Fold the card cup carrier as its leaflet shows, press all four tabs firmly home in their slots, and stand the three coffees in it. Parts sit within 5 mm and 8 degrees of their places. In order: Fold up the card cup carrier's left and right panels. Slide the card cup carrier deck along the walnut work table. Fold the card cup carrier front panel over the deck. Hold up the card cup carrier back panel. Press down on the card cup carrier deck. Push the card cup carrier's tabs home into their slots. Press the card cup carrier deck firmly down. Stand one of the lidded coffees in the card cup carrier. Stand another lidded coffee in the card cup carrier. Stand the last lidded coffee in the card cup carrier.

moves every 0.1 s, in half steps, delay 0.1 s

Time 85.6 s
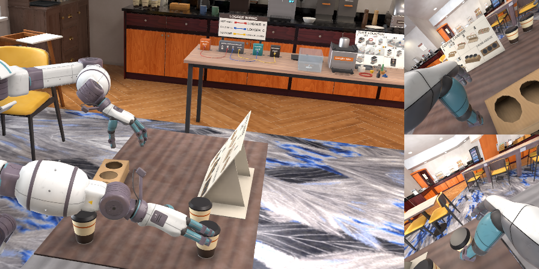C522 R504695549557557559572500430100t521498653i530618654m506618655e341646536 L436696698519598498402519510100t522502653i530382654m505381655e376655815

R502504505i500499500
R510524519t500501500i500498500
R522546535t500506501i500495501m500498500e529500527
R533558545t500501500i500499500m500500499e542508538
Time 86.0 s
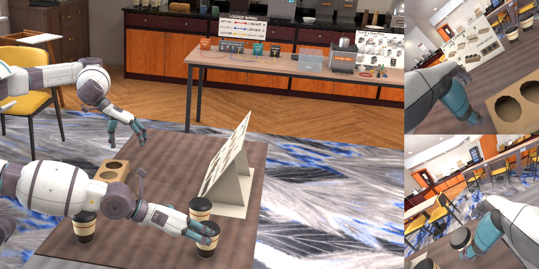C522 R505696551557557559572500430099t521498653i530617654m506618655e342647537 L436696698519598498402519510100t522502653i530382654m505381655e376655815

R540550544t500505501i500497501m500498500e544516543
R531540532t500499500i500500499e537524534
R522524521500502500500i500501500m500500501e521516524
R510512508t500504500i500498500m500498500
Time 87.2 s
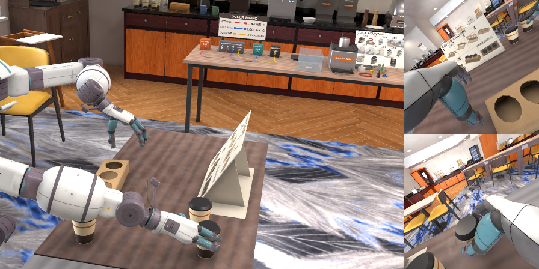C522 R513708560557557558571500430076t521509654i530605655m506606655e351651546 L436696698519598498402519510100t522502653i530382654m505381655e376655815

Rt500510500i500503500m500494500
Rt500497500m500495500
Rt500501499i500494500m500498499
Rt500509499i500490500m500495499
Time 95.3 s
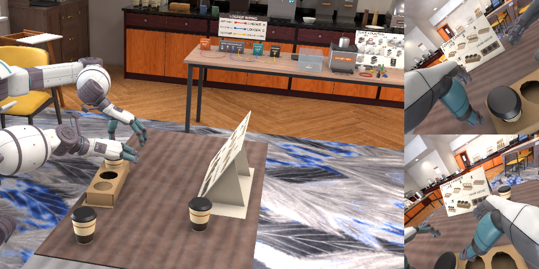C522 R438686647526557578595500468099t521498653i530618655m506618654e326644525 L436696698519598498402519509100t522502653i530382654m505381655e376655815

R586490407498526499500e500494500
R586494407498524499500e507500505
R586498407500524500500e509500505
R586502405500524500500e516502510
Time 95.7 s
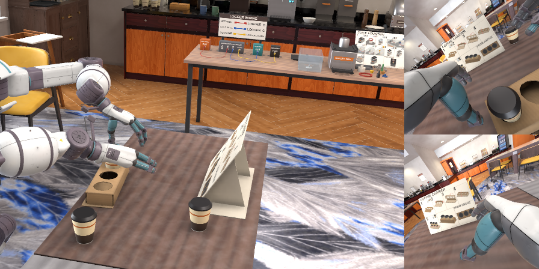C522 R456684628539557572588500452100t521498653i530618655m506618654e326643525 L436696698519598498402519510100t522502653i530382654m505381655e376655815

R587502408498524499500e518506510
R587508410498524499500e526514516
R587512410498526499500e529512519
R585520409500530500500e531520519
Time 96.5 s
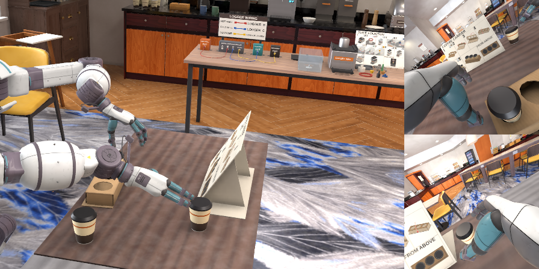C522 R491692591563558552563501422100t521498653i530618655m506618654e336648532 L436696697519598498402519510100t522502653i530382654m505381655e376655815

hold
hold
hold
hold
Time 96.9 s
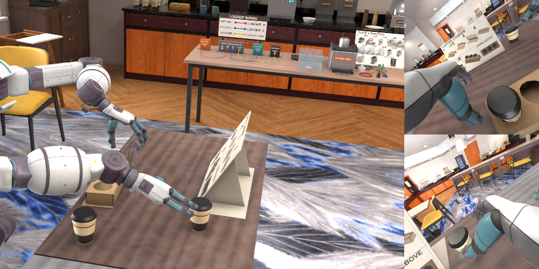C522 R494695588568558545555500417100t521498653i530618655m506618654e340652535 L436696698519598498402519510100t522502653i530382654m505381655e376655815

hold
R503502503
hold
hold
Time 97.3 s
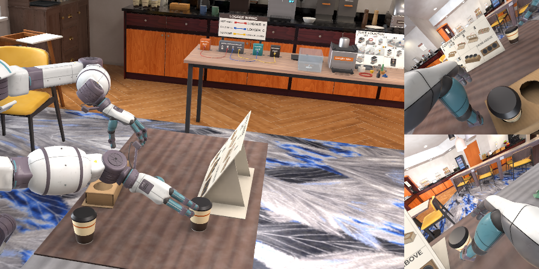C522 R495696588568558545555500416100t521498653i530618655m506618654e340652536 L436696698519598498402519510100t522502653i530382654m505381655e376655815

R500500500
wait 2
R519522517t500501500m500499500
R541544534t500505500i500497500m500498500
R554560544t500501500i500499500e554534551
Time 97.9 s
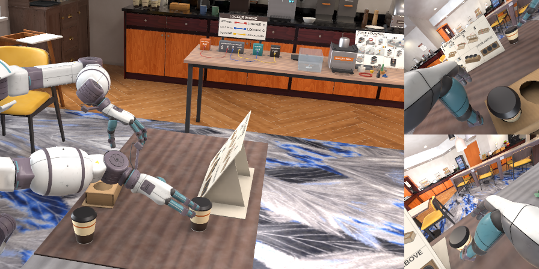C522 R497698590568558545555500417099t521499653i530618655m506618654e342653537 L435696697519598498402519510100t522502653i530382654m505381655e376655815

R553556537t500503500i500498500m500498500e550530549
R539542527t500508501i500494501m500496501e535524538
R524526515t500502500i500497500m500497500e526518528
R513510507t500503500i500498500
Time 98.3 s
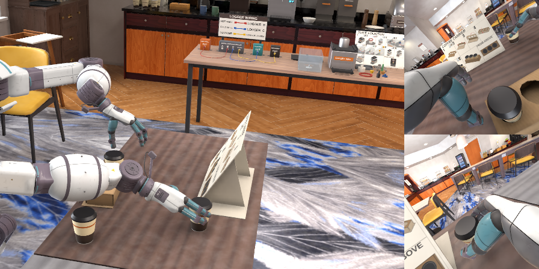C522 R507708597568558545555500417088t521505654i530613655m506614655e351660546 L436696698519598498402519509100t522502653i530382654m505381655e376655815

Rt500508500i500495500m500497500
Rt500498500i500501500m500501500
Rt500497499i500501499m500499500
Rt500499499i500498499m500496500
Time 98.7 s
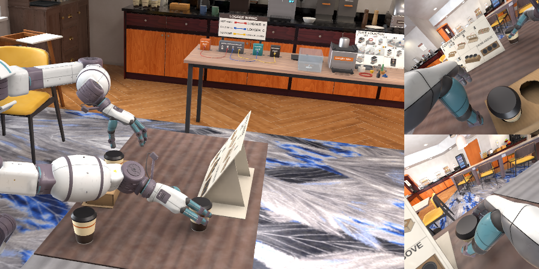C522 R507709598568558545555500416084t521507654i530611655m506612654e353661548 L436696698519598498402519510100t522502653i530382654m505381655e376655815

Rt500506500i500493500m500491500
Rt500510500i500491500m500489500
Rt500511500i500490500m500489500
Rt500510500i501500500m500490500
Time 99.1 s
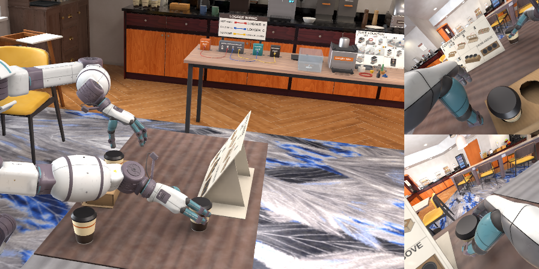C522 R507709598568558545555500416070t521513653i530604654m506602654e353661548 L436696698519598498402519510100t522502653i530382654m505381655e376655815

Rt500498500i500502500m500495500
Rt500504500i500495500m500499500
Rt500511499i500490500m500497499
Rt501518498i500487499m500496498
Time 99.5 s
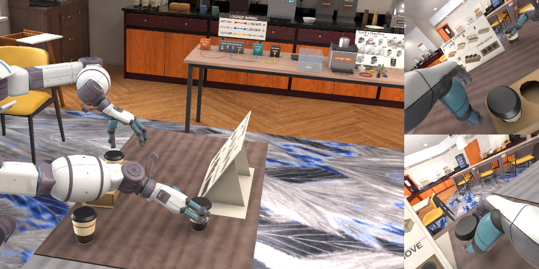C522 R507709598568558545555500416066t522514653i530603654m506599655e353661548 L436696698519598498402519510100t522502653i530382654m505381655e376655815

Rm500495498
Rt501519498i500487499m500493499
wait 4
R498498499
hold
hold
hold
R487456508500492500500
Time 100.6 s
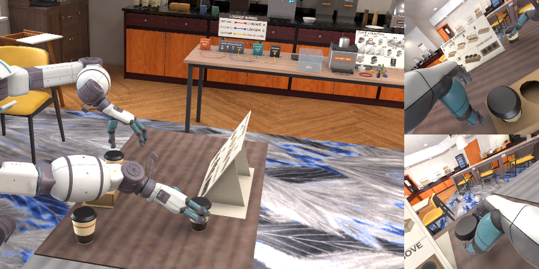C522 R507709598568558545555500416064t521516653i530601654m506598654e353661548 L436696698519598498402519510100t522502653i530382654m505381655e376655815

R470416519500486500500e475448470
R448400535501484498500e463438460
R428420549500482500500e463446461
R419442556500484500500e460460463
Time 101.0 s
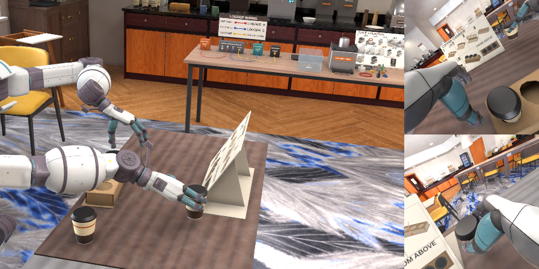C522 R502696601565557550561500421063t521516653i530601654m506598655e349653543 L436696697519598498402519510100t522502653i530382654m505381655e376655815

R417452560502484501500
R412466564502486501500
R410470564499486502500e462480470
R409474566499486502500e468480476
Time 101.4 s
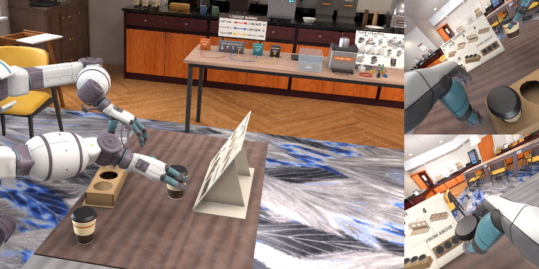C522 R487687612560557555568500426063t521516653i530601654m506598655e340648536 L436696698519598498402519510100t522502653i530382654m505381655e376655815

R409478568500486500500e471484479
R408486569502486501500e471490479
R407490567502488501500e476496483
R407492567502488501500e479494486
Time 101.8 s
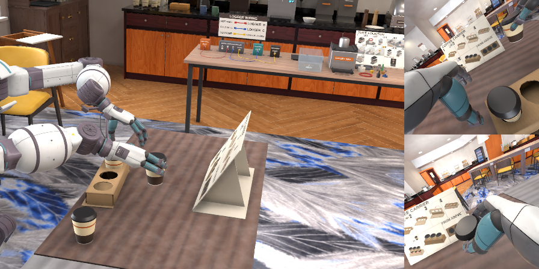C522 R465682627555557561574499433063t521516653i530601654m506598655e334645531 L436696698519598498402519510100t522502653i530382654m505381655e376655815

R406496569499486502500e484498490
R408498569499486502500e485500488
R406506569500486500500e491504495
R409510568502484501500e490504492
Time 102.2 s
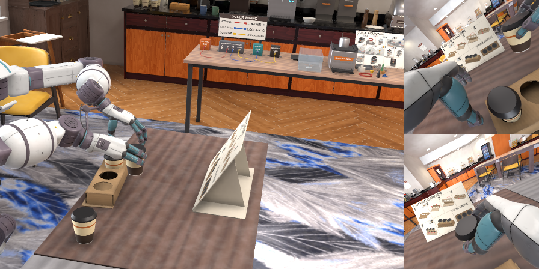C522 R446681640550558565579500439063t521516653i530601654m506598655e331645529 L436696698519598498402519510100t522502653i530382654m505381655e376655815

R409516566502482501500e494508498
R415528561499478502500t503519498i499487499e492518493
R426540555499476502500e492526493
R457538532502482501500e494524498
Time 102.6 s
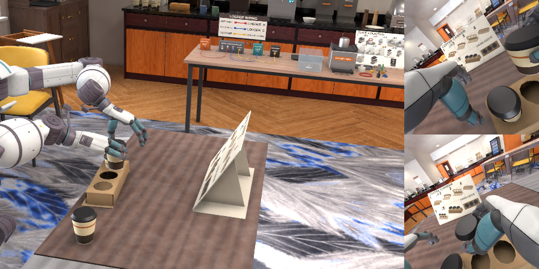C522 R427685654542558570586500449063t521516653i530601654m506598655e329647528 L436696698519598498402519510100t522502653i530382654m505381655e376655815

R483528513
R497514501
hold
hold
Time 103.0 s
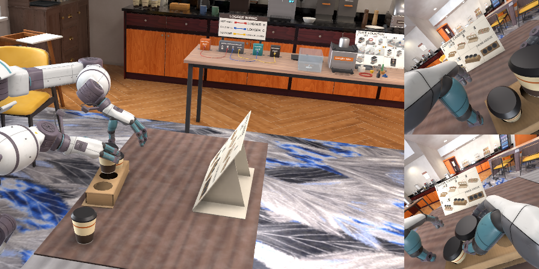C522 R421691658536557574590500456063t522515653i529601654m505597654e329651527 L436696698519598498402519510100t522502653i530382654m505381655e376655815

hold
R503528499
R503556499e503538503
R502574501e503548503
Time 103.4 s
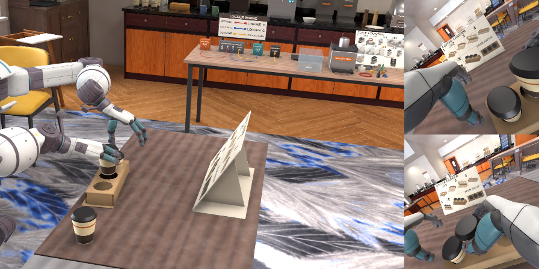C522 R421694658536557574590500456063t522515653i529601654m505597654e328652527 L436696698519598498402519510100t522502653i530382654m505381655e376655815

R500566500e502542505
R498552499500500500500e501536504
R498534499t501514498i500491499m501496499
R500516500t500505500i500497500m500499500
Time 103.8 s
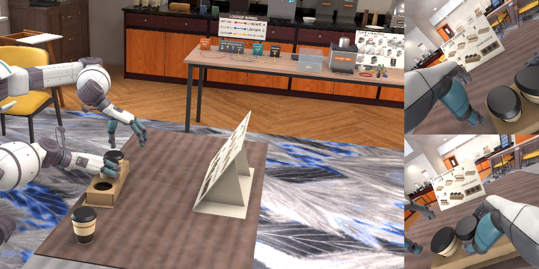C522 R421707658536557574590500456063t522515653i529601654m505597654e329661527 L436696698519598498402519510100t522502653i530382654m505381655e376655815

R500504500t500499500i500501500m500501500
hold
Ri500501500m499502500
Rt501500500i500501500
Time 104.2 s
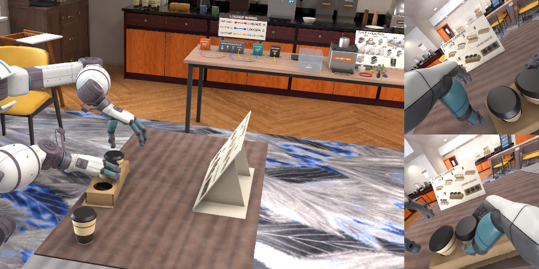C522 R421708658536557573590500456067t521513653i529603654m506598654e329663528 L436696698519598498402519510100t522502653i530382654m505381655e376655815

Rt501498500i500503500m499504501
Rt501494500i500507500m499511501
Rt500491500i500508500m499516500
Rt500494500i500505500m500516500
Rt500498500i500501500m500512500
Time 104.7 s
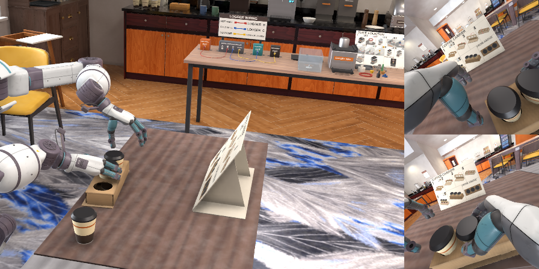C522 R421707658536557574590500456080t522507653i529609655m506606654e329663528 L436696698519598498402519510100t522502653i530382654m505381655e376655815

Rt500501500m500507500
Rm499504500
Rm500496500
Rm500494500
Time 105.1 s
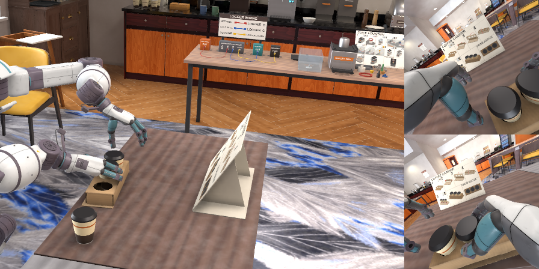C522 R421708658536557574590500456088t522506653i530611655m506617654e329663528 L436696698519598498402519510100t522502653i530382654m505381655e376655815

Rm500493500
Rm500493500
Rm500495500
R498494495t500497500i500502500m500498500
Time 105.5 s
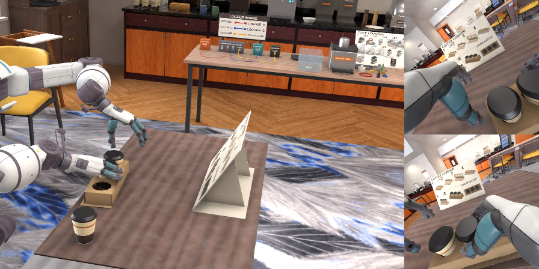C522 R421708658536557574590500456085t522506653i530611655m506612654e329663528 L436696698519598498402519510100t522502653i530382654m505381655e376655815

R480468466t500494500i500505500m500502500
R464436432500502500500t500498500i500502500m500501500e427446455
R460412416498510499500t500497500i500503500m500505500e415430451
R464410415497518501500t500496500i500504500m500506500e422436462
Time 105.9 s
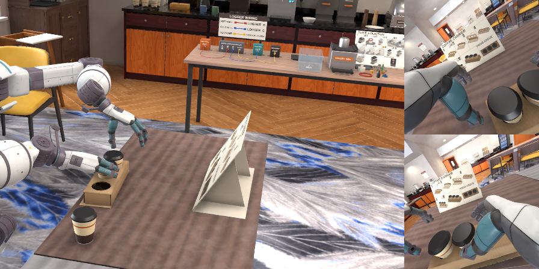C522 R417700649537557573589500455091t522502653i530614655m506612654e321658523 L436696698519598498402519510100t522502653i530382654m505381655e376655815

R471426407499526504500e422452468
R476446394498532506500e416466466
R478464380497532503500e411478471
R479476374497530503500e402490470
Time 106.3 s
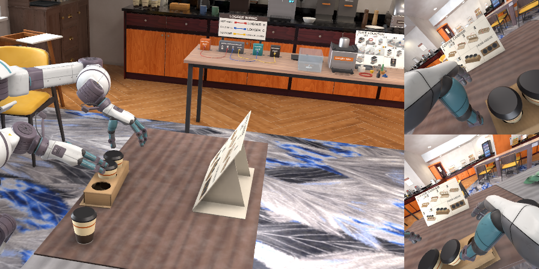C522 R412686629549559564579501438100t521498653i530618655m506618654e305648515 L436696698519598498402519510100t522502653i530382654m505381655e376655815

R477486371497526503500e395498474
R477494373497524503500e395500478
R479498374497524503500e400504484
R479508374497526503500e407510488
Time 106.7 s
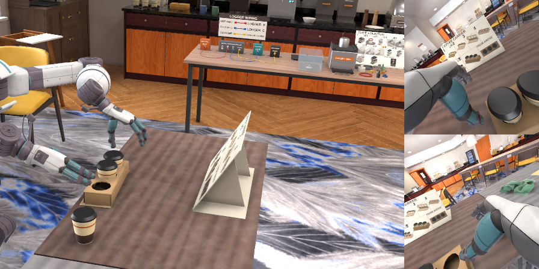C522 R408683602559561553566501425100t521498653i530618655m506618654e284647509 L436696698519598498402519510100t522502653i530382654m505381655e376655815

R480514374497528501500e415514494
R478524380497530501500e425516495
R478544393497536503500e455514497
R483558409496540505500
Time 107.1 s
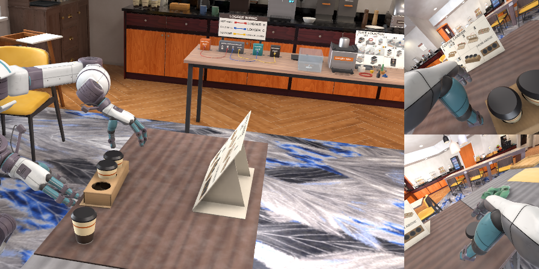C522 R404687577568562540550501414100t521498653i530618655m506618654e265649507 L436696698519598498402519510100t522502653i530382654m505381655e376655815

R493542449497528503500
R500518481
hold
R499500502
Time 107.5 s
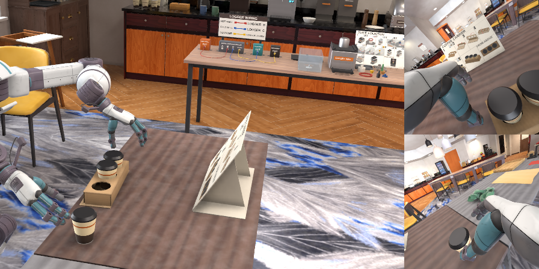C522 R403694566572564528536500407100t521498653i530618655m506618654e263651507 L436696698519598498402519510100t522502653i530382654m505381655e376655815

hold
hold
hold
R502502501
hold
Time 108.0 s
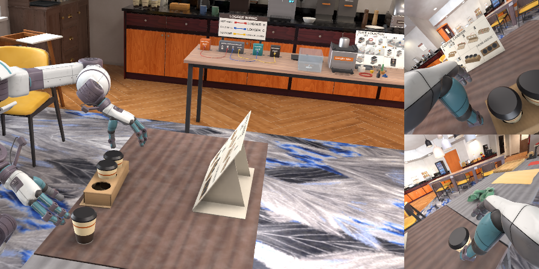C522 R403694567572564527536500407100t521498653i530618655m506618654e264651507 L436696698519598498402519510100t522502653i530382654m505381655e376655815

hold
hold
R519524513t500501500i500499500m500498500
R540548525t500502500m500499500
R555562530t500508501i500495501m500497500
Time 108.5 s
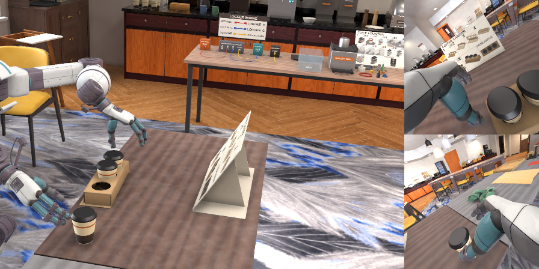C522 R404695567572564527536500407100t521498653i530618655m506618654e266652507 L436696698519598498402519510100t522502653i530382654m505381655e376655815

R557558524t500502500i500498500
R543544517t500499500i500501500m500499500
R526526509t500503500i500498500m500498500
R511510504t500499499i500500499e520500505
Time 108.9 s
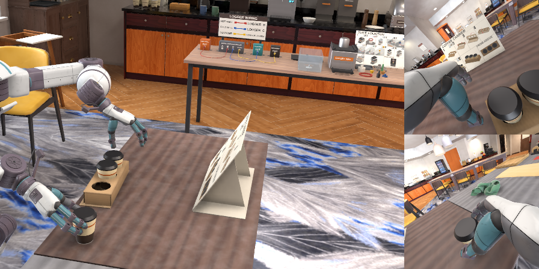C522 R415707573571564528536500407093t521502654i530615655m506615654e281655509 L436696698519598498402519509100t522502653i530382654m505381655e376655815

Rt500499500i500501500m500499500e509494503
Rt500507500i500496500m500496500
Rt500501500i500498500m500498500
Rt500503500i500495500m500496500
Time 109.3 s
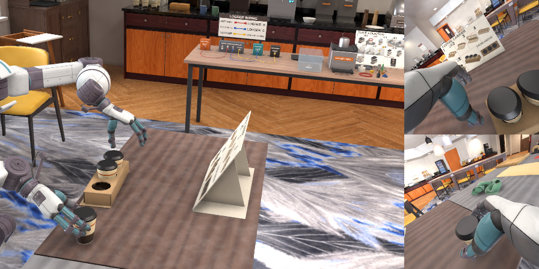C522 R416708573572564527536500407090t521503654i530614655m506613654e284655509 L436696698519598498402519510100t522502653i530382654m505381655e376655815

Rt500504500i500494500m500494500
Rt500508500i500491500m500491500
Rt500510500i500489500m500489500
Rt500509500i500489500m500489500
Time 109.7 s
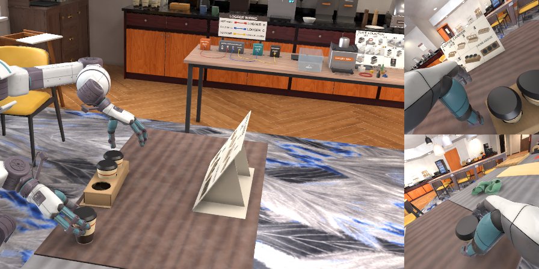C522 R416708573572564527536500407076t522509654i529606655m506606654e284655509 L436696698519598498402519510100t522502653i530382654m505381655e376655815

Rt500509500i500502500m500495500
Rt500498500i501500500m499500500
Rt500504499i500495499m500499499
R500500500t500510499i500488499m500495499
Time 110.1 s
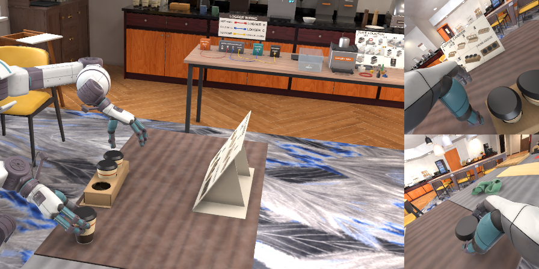C522 R416708573572564527536500407067t522514654i530604655m506599655e284655509 L436696698519598498402519510100t522502653i530382654m505381655e376655815

Rt501517498i500487499m500494499
hold
Rt501519498i500487499m500493499
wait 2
R500456511500490500500
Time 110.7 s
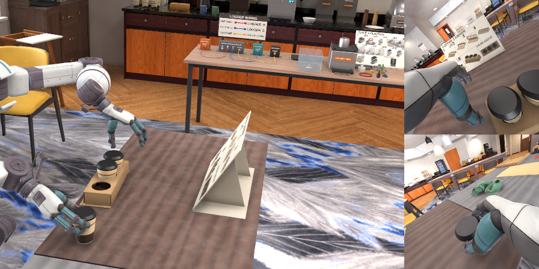C522 R416708573572564527536500407063t521515653i530600654m506597654e284655509 L436696698519598498402519510100t522502653i530382654m505381655e376655815

R502414524500480500500
R504396548500472500500e485464499
R503410569500472500500e506462502
R506428587500472500500e526470505
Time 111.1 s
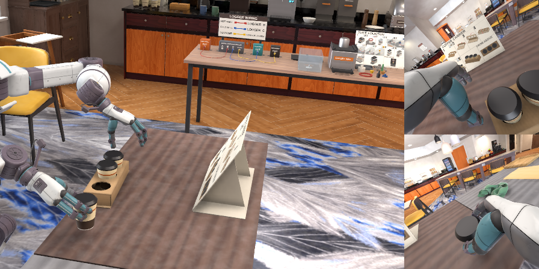C522 R416696578568564535546500411063t521515653i530600654m505597654e281651509 L436696697519598498402519510100t522502653i530382654m505381655e376655815

R509446596502472501500e538472507
R508462604502472501500e551480512
R509468607501474498500e559478514
R508482611501474498500e566488517
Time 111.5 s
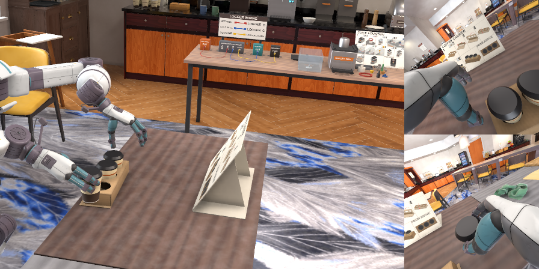C522 R417684598559564548563500422063t521515653i530600654m505597654e288645510 L436696698519598498402519510100t522502653i530382654m505381655e376655815

R510490611501474498500e571490521
R508506611500472500500e571498523
R509512607500468500500e564494522
R507528589502464501500e545506516
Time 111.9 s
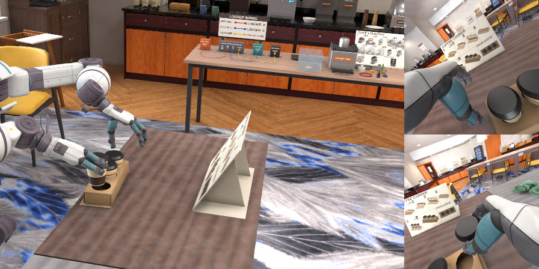C522 R418682621550564558576500435063t521515653i530600654m505597654e303643515 L436696698519598498402519510100t522502653i530382654m505381655e376655815

R507542566502464501500e527518507
R505538534503476499500t503519498i499487499m501494499e510520501
R503528510501490498500e504516501
R499512497e496508499
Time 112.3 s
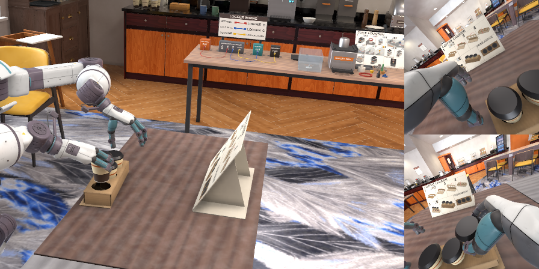C522 R419689637535564568589500454063t521515653i530600655m506597654e311645518 L436696698519598498402519510100t522502653i530382654m505381655e376655815

hold
hold
hold
R500500500
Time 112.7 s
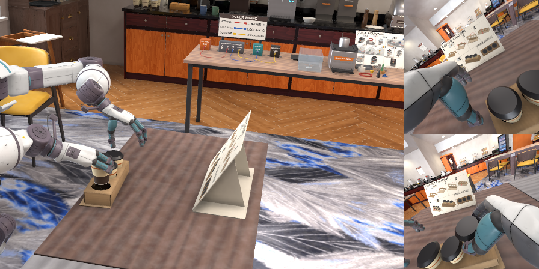C522 R419690636535564568589500454063t522515653i530600655m506597654e310646517 L436696698519598498402519509100t522502653i530382654m505381655e376655815

hold
R498514499
R499540497
R499564497e503536499
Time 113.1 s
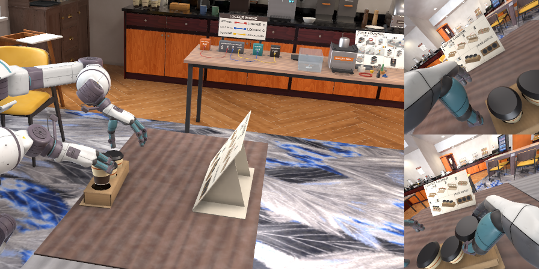C522 R419691636535564568589500454063t522515653i530600655m506597654e311646517 L436696698519598498402519510100t522502653i530382654m505381655e376655815

R499570497e504540501
R498560499e502536501
R500540500
R499524502t501509500i500493500m500497500
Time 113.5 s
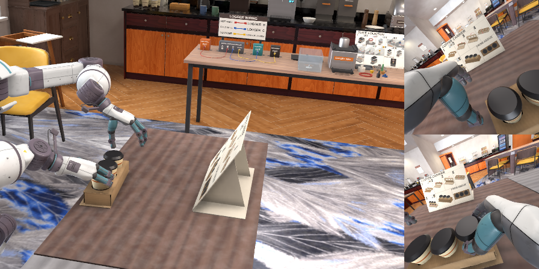C522 R419704636535564568589500454063t522515653i530600655m506597654e311654517 L436696698519598498402519510100t522502653i530382654m505381655e376655815

Rt499500500i500499500m500499500
Rt500499500i500501500m500501500
hold
Rt501500500i500501500m500502500
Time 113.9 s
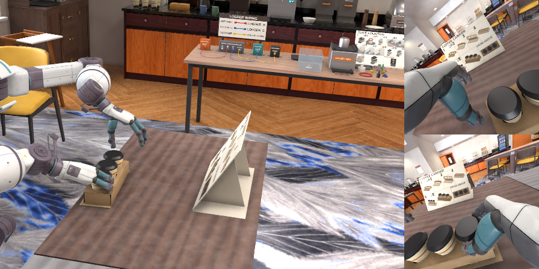C522 R419707636535564568589500454067t521512653i530601655m506597654e311656518 L436696698519598498402519510100t522502653i530382654m505381655e376655815

Ri500501500m500502500
Rt501496500i500505500m500506500
Rt500492500i500509500m500513500
Rt500493500i500511500m500515500
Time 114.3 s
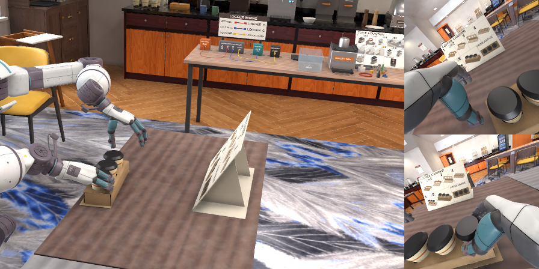C522 R419707636535564568589500454073t522510653i530605655m506602654e311656518 L436696698519598498402519510100t522502653i530382654m505381655e376655815

Rt500497500i500504500m500512500
Ri500499500m500507500
Rm500502500
Rm500496500
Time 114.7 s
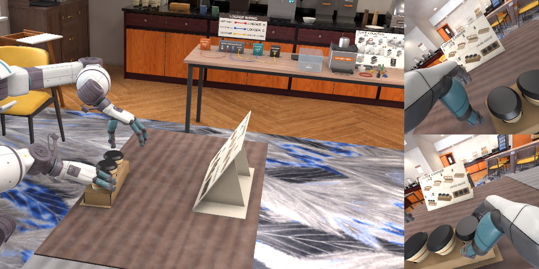C522 R419707636535564568589500454088t522505653i530612655m506616654e311656518 L436696698519598498402519510100t522502653i530382654m505381655e376655815

Rm500494500
hold
hold
hold
